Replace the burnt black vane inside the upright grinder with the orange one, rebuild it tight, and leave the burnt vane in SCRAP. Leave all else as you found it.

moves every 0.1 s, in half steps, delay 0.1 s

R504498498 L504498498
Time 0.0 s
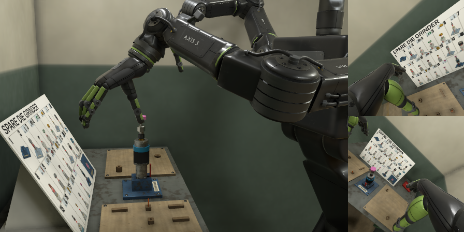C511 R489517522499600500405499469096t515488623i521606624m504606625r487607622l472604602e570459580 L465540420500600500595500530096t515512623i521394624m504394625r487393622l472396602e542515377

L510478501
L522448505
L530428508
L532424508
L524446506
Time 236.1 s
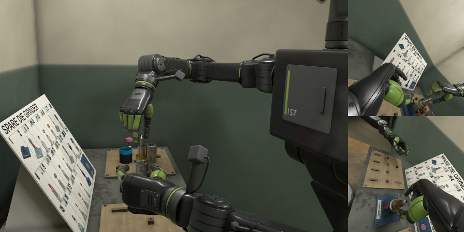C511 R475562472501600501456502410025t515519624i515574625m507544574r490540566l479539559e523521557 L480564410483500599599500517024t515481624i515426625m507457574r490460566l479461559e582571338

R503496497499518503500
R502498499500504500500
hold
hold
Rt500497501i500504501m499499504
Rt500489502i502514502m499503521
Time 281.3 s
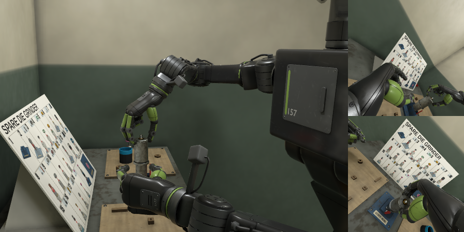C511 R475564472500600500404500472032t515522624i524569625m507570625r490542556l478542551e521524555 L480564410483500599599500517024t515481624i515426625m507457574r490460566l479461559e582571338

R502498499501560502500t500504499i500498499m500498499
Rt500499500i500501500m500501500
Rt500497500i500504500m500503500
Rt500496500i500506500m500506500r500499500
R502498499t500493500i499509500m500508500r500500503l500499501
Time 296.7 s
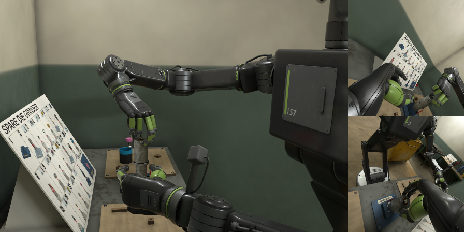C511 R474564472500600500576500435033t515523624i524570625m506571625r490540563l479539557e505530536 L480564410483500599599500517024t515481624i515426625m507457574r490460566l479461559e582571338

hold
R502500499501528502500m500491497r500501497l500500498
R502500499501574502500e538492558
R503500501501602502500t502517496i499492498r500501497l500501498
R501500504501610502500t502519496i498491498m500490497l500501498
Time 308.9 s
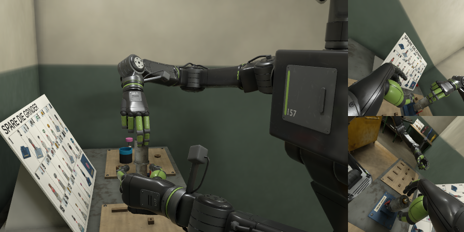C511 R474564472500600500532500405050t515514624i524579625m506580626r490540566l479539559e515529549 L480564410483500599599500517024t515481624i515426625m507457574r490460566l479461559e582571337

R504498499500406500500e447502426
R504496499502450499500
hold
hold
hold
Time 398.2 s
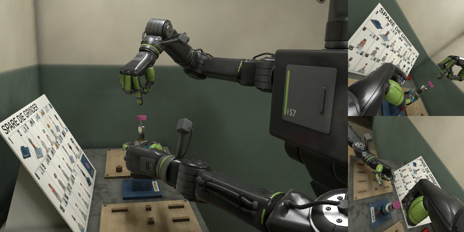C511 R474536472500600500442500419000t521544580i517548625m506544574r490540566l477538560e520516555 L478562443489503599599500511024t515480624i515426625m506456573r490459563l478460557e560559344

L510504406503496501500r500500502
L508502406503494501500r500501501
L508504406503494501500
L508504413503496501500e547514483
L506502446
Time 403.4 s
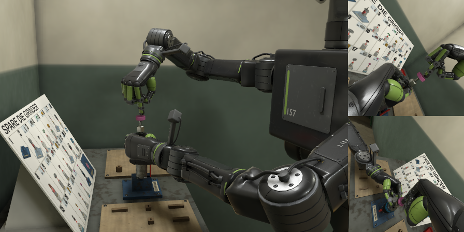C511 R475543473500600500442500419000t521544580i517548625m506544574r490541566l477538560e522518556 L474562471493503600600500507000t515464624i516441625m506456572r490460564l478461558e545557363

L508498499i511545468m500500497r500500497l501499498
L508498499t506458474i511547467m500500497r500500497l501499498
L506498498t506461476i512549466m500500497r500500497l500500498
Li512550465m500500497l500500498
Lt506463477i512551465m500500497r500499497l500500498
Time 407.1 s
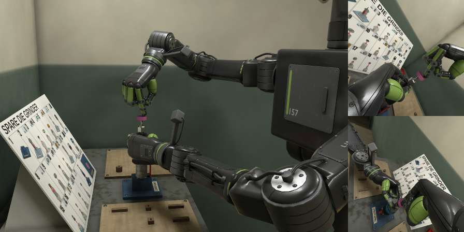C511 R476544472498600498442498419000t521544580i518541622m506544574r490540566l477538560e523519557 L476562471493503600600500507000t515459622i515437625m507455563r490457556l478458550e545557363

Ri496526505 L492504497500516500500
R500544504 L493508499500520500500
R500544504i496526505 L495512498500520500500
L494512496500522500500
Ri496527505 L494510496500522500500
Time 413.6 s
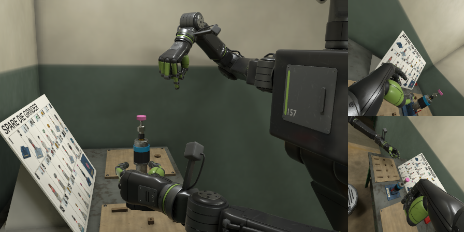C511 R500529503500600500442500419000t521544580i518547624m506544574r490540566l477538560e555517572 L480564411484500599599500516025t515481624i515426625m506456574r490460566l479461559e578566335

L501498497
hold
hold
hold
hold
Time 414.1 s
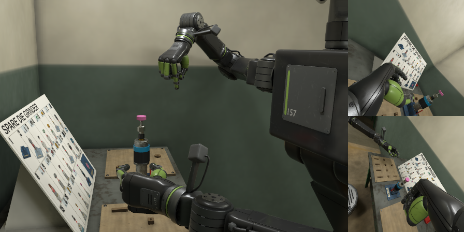C511 R500529503500600500442500419000t521544580i518547624m506544574r490540566l477538560e555517572 L480564410484501599599500516025t515481624i515426625m506456574r490460566l479461559e580566334

R505496496
hold
hold
hold
Rt500501504i499506502m500500502
Rt499496522i498522504m499502515r500498508l501499502
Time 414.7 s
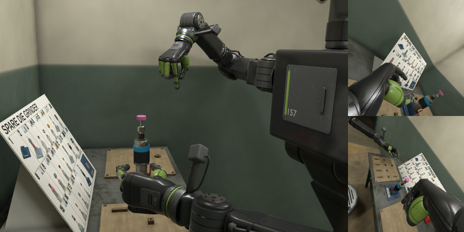C511 R500529502500600500442500419000t521544580i518547624m506544574r490540566l477538560e555517572 L480564410484500599599500516025t515481624i515426625m506456574r490460566l479461559e580566334

Rt496476540i500541503m498515536r499505532l501499519
Rt495452537i502549498m498547545r498529551l498516542
Rt496450519i504535497m499558532r498558545l493549544
Rt498467503i504523495m500541512r499556522l493561523
Rt499485498m500521501r500532504l498543502
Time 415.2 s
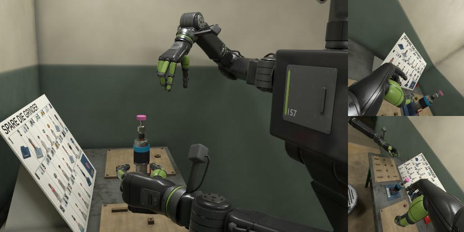C511 R500529502500600500442500419084t516496624i519597627m504594625r488581623l474569609e555517572 L480564410484500599599500516025t515481624i515426625m506456574r490460566l479461559e580566334

Rr500517498l501519494
Rl500510495
hold
Rl499505497
hold
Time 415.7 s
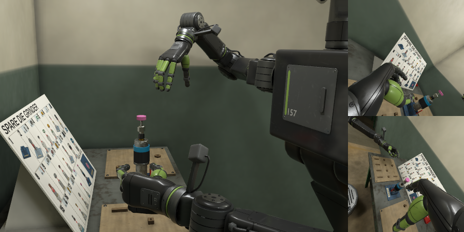C511 R500529502500600500442500419096t515487623i521601626m504606625r488607622l472604603e555517572 L480564410484500599599500516025t515481624i515426625m506456574r490460566l479461559e580566334

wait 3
Rl500499501
hold
Rl501500500
Rl500501500
hold
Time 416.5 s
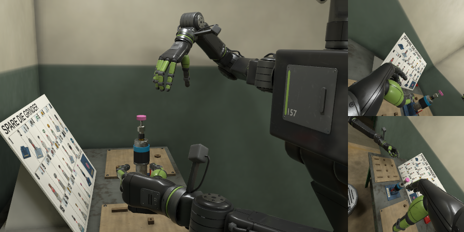C511 R500529502500600500442500419096t515487623i521601626m504606625r488607622l472603603e555517572 L480564410484500599599500516025t515481624i515426625m506456574r490460566l479461559e580566334

hold
hold
hold
hold
hold
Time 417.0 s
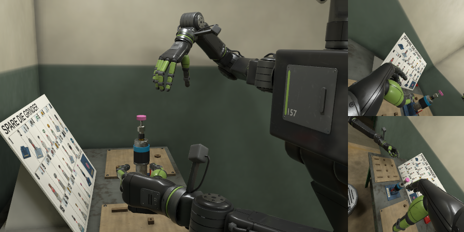C511 R500529502500600500442500419096t515487623i521602626m504606625r488607622l472605602e555517572 L480564410484500599599500516025t515481624i515426625m506456574r490460566l479461559e580566334

hold
hold
hold
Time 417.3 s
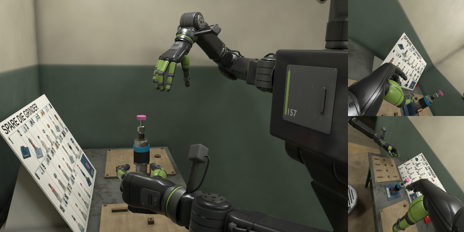C511 R500529502500600500442500419096t515487623i521602626m504606625r488607622l472605602e555517572 L480564410484500599599500516025t515481624i515426625m506456574r490460566l479461559e580566334

hold
hold
hold
hold
hold
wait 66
done
